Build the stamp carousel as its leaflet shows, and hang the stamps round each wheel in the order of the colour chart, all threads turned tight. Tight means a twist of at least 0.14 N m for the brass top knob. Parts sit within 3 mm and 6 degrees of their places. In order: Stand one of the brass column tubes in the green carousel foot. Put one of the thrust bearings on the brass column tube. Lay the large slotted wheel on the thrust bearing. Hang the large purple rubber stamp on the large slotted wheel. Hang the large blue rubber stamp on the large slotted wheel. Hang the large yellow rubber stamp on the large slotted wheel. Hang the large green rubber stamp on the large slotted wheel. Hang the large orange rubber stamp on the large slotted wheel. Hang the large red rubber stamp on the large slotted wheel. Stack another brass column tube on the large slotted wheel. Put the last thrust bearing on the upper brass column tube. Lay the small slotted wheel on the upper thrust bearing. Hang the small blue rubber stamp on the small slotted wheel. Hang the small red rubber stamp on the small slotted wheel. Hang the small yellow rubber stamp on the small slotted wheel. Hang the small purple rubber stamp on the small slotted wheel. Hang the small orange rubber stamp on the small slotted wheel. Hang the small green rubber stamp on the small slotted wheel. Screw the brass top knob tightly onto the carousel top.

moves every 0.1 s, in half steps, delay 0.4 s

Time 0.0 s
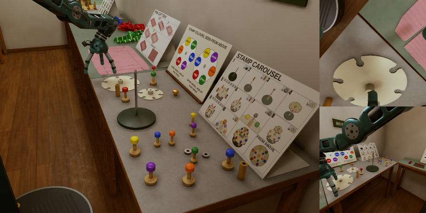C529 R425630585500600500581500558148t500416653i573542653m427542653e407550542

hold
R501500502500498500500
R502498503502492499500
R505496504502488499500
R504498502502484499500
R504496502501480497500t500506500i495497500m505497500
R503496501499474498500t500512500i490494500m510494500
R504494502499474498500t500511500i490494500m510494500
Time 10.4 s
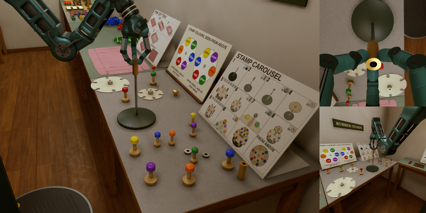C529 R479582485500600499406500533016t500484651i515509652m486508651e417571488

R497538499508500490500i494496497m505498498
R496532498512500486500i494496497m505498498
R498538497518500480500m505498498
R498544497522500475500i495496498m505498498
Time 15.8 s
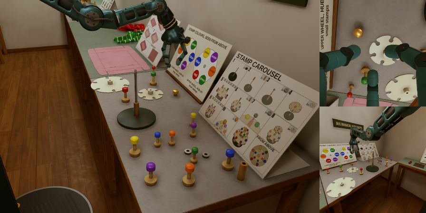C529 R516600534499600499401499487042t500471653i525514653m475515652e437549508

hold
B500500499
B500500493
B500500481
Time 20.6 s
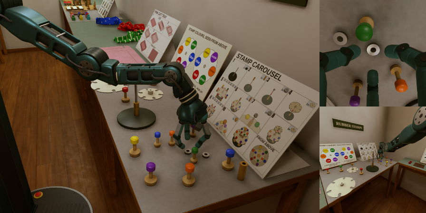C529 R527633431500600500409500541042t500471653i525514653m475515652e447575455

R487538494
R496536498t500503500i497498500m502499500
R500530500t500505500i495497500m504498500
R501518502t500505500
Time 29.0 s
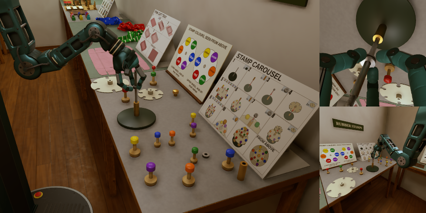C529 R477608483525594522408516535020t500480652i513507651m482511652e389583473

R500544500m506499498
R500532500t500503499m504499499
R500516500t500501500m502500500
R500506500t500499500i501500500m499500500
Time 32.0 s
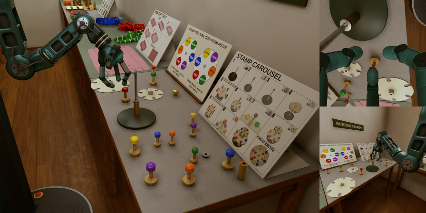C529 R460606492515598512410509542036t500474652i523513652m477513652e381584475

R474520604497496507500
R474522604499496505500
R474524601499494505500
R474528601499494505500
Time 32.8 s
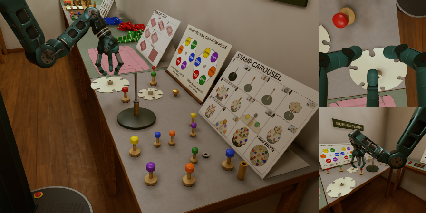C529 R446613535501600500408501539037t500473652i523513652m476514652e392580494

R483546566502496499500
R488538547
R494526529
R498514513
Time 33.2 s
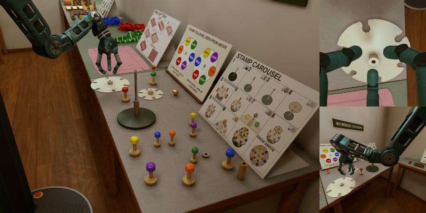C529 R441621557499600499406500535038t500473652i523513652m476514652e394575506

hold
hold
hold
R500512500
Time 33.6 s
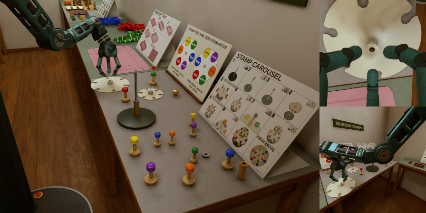C529 R439629568500600499406500534038t500473652i523513652m476514652e394571514

R502524499
R502534499
R500536500t500503500i499499501m501499501
R500528500t500508500i494496501m506496501
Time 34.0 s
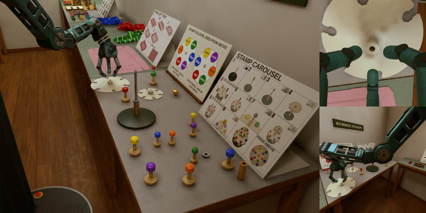C529 R439630568500600500406500534038t500473652i523513652m476514652e394571514

R500516500t500501500i498499500m502499500
R500508500t500505498i494496497m506496497
Rt500502500i497498500m503498500
Rt500504501i497498501m503498501
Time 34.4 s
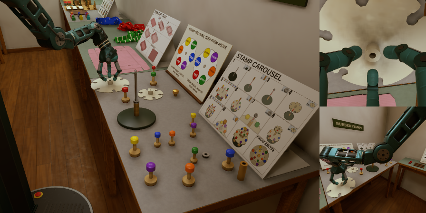C529 R439636568500600500406500534037t500474652i523513652m476514652e395571515

Rt500498501i498499501m502499501
Rt500501499i498499499m501499499
Rt500506497i494496496m506497497
Ri493496496m506496496
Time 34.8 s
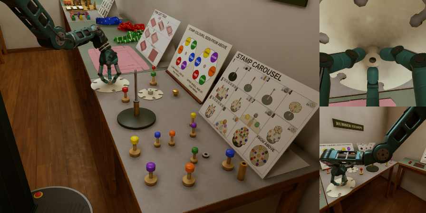C529 R439639568500600500406500534025t500479652i518510651m482510651e395571515

Rt500505498i494497497m505497497
R502494499t500506498i492496497m507496497
R502474496500498500500t500507497i492495496
R507448489
R516426472502496499500
R526412454i491495495m508496496
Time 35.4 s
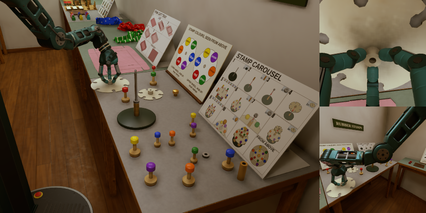C529 R439639568500600500406500534021t500480652i516509652m485509651e395571515

R532410441500496500500t500508497i489494495m509495496
R537414434498494501500t500509496i488493494m510494494
R541418429m511494494
R544422425500496500500
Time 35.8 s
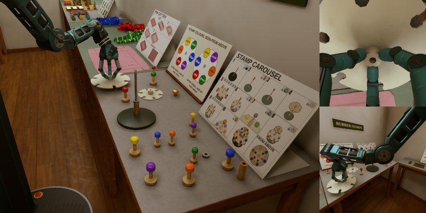C529 R440630565500600500405500532021t500481652i516509652m485509651e394573512

R546426424500496500500t500509496
R545428422500496500500m510495495
R545430420499496498500
R544434418
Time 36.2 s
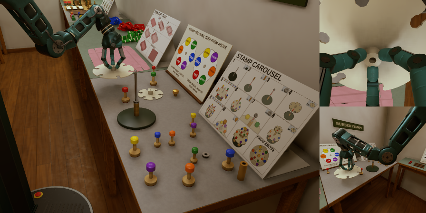C529 R448611551500600500404500529020t500481652i516509652m485509651e397575505

R545436415
R547442414498498501500
R546448410
R545456403499502498500
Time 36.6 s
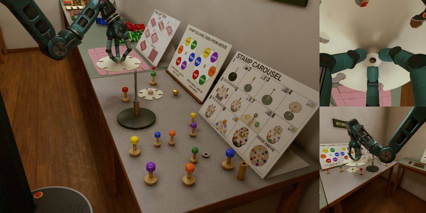C529 R457596535500600501403500526020t500481652i516509652m485509651e402575500

R544470397499506498500
R541484397500508500500
R536496404500508500500
R532502416500508500500m511495495
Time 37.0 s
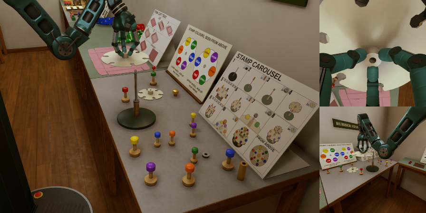C529 R467584516500600500403499525020t500481652i516509652m485509651e411573495

R521504438498506501500m511495495
R513502460497504499500m511495495
R505500481499502498500m511495495
R501500495m511495495
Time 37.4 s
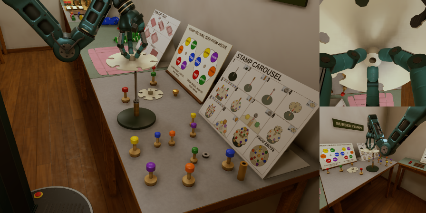C529 R475580497500600501404500529020t500481652i516509652m485509651e418572486

Rm511495495
Rm511496494
Rm511496494
R498502501m511496494
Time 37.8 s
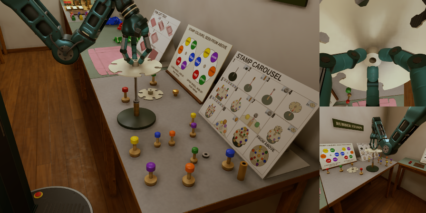C529 R479581485500600500406500533020t500481652i516509652m485509651e419572481

R497508502m511496495
R497510502m511496495
R498510501m511496495
R498510501m511496495
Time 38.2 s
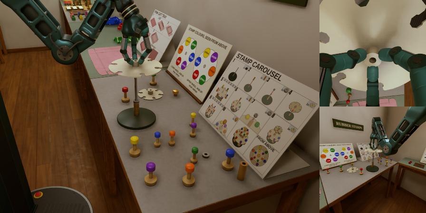C529 R479581485500600500406500533020t500481652i516509652m485509651e419572481

R500512500m511496495
R500512500m511496495
R500512500t500510496m511496495
R500512500m511496495
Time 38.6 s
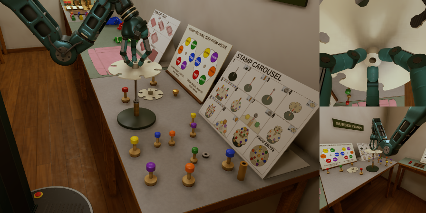C529 R479584485500600500406500533020t500481652i516509652m485509651e417573481

R498512501m511496495
Rm511496495
R500500500i487493493m511496494
Ri487493493m511496494
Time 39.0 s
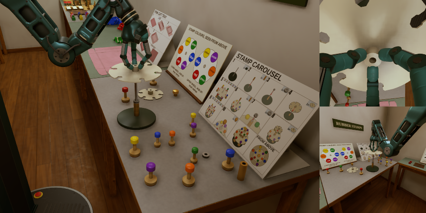C529 R479587485500600500406500533020t500481652i516509652m485509651e415574481

Rm511496495
R500500500i487493494m511497495
R498516501i487493494m511497495
R498534501i487493494m511497495
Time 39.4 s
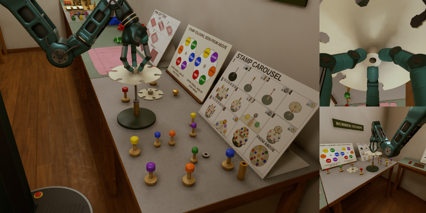C529 R479589485500600500406500533020t500481652i516509652m485509651e414575481

R498548501i487493493m511497494
R500554500i487493493m512497495
R500558500i487494493m512497495
R500558500i487494493m511497495
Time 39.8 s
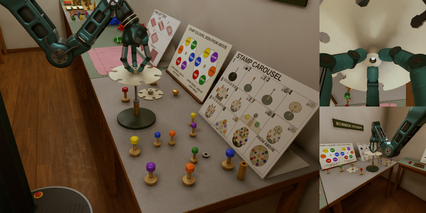C529 R479590485500600500406500533020t500481652i516509652m485509651e413575481

R498556501i487494493m512497494
R497554499i487494493m512497494
R500540500i487494494m512497495
R500528500t500507496i490495495m509498496
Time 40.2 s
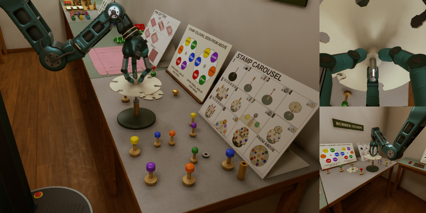C529 R479601485500600500406500533020t500481652i516509652m485509651e408578479

Rt500502499i497498499m503499499
Rt500499500i501500500m499500500
Rt500499500
Rt500498500i501501500m498501500
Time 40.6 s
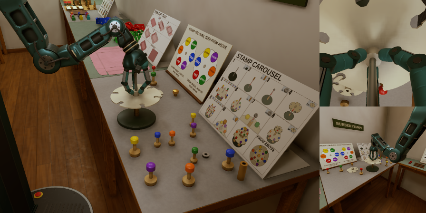C529 R479613485500600500406500533020t500481652i516509652m485509651e403580478

Rt500493500i506503500m494504500
Rt500493500i507504500m492504500
Rm493504501
hold
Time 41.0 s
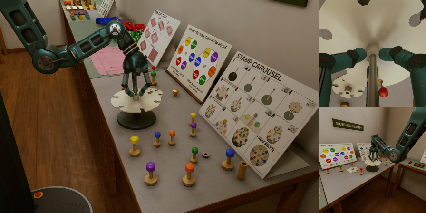C529 R479614485500600500406500533021t500480652i517510652m485509651e402580478

hold
Rt500499500i501501500
hold
hold
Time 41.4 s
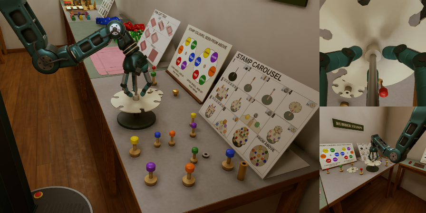C529 R479614485500600500406500533036t500473652i523513652m478513652e402580478

R500476500
R500450500
R500422500
R500406500498500501500
R500404500
R501416497t500501500i499500500m501500500
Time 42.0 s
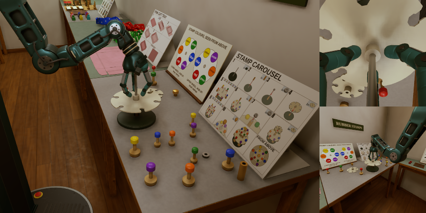C529 R479612485500600500406500533040t500472652i524514652m476514652e403580478

R503436486500504500500t500502500i496498499m504498499
R506458471500510500500t500501500i499500500m501500500
R510484447501512502500t500503500i496498499m504498499
R517504423501514502500t500500501i501501501m499501501
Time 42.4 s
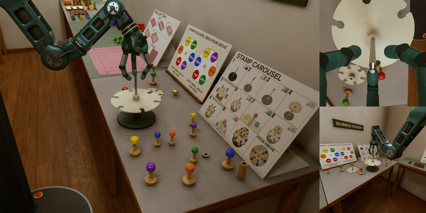C529 R479594485500600500406500533040t500472652i524514652m476514652e411576480

R521522406500516500500
R521532399500516500500
R519542398500514500500t500499500
R520544400499514498500
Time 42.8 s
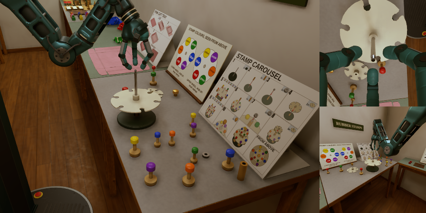C529 R480584479500600500408500538035t500474652i522513652m478513652e417573479

R521546402499514498500
R521546402499512498500
R521546402499512498500
R521546402499512498500
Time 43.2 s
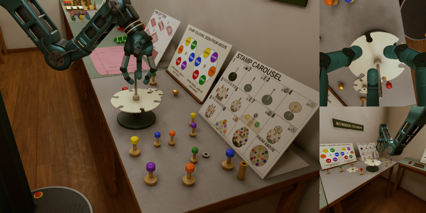C529 R484591458499600501412499548037t500473653i523513653m477513653e417573470

R519548403499512498500
R519548403498512501500
R522548403497512499500
R523546405499512498500
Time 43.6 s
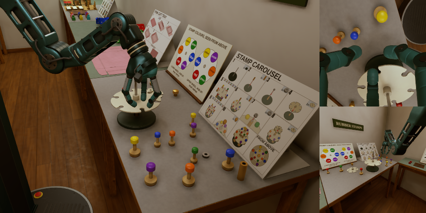C529 R489601437500600501417499556038t500473653i523514653m477513653e417573461

R518544413499512498500
R515536424499510498500
R513528443499508498500
R511518463
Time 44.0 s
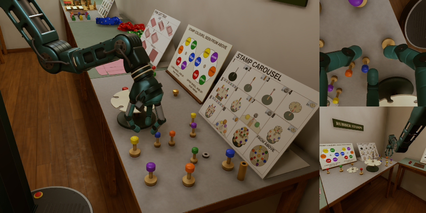C529 R493611416499600501423499564038t500473653i523514653m477513653e421568453

R504508484497502499500
hold
hold
hold
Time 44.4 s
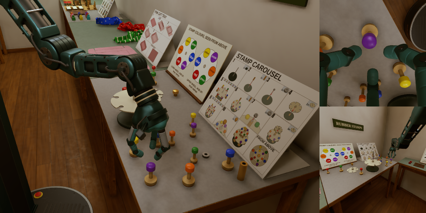C529 R496619400500600501428499569038t500473653i523514653m477513653e426561444

R500512500
R502526499
R502536499
R501536502t500503500i497498500m503498500
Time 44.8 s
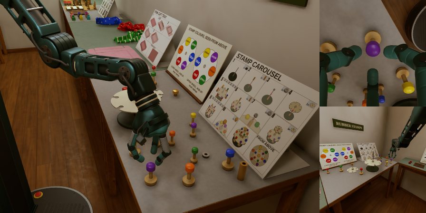C529 R496620397500600500428500570038t500473653i523514653m477513653e427560443

R500528500t500506500i495497500m505497500
R500516500
R500508500t500506500i495497500m505497500
Rt500505500i495497500m504497500
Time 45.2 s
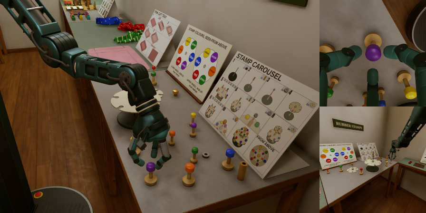C529 R496625397500600500428499570038t500473653i523514653m477513653e427559442

Rt500504499i496497498m505497498
Rt500506497i492495496m509495495
R498496501t500508496i489494494m511494494
R497480502
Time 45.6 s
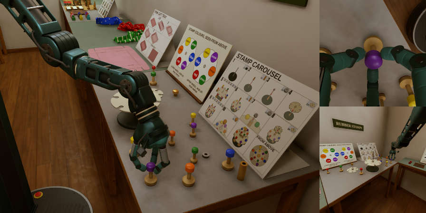C529 R496629397500600500428500570026t500479653i519511653m482511653e428559442

R491460505
R478444513
R462436523
R446434534
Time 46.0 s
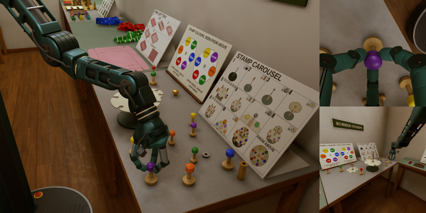C529 R496629397500600500428500570022t500481652i517510652m483510652e428559442

R437440540
R438462537
R445488533
R451520531
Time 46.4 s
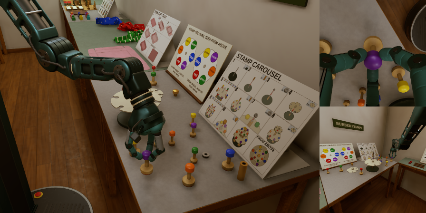C529 R492619400500600500429500570022t500481652i517510652m483510652e422565445

R455540529
R462542523
R474532515
R486518508
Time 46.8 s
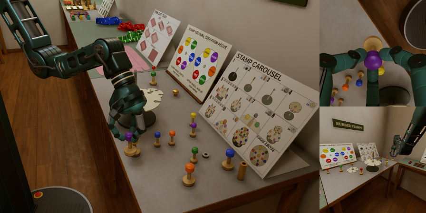C529 R479610408501600500429501570022t500481652i517510652m483510652e412573451

hold
hold
hold
B503500500
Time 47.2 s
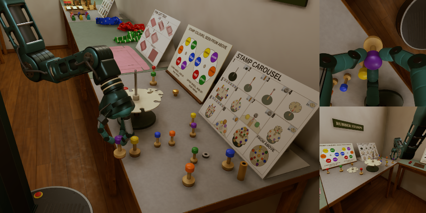C529 R472617412500600500428500570022t500481652i517510652m483510652e404578456

R500500500 B513500500
B528500500
R507504500 B542500499
B552500499
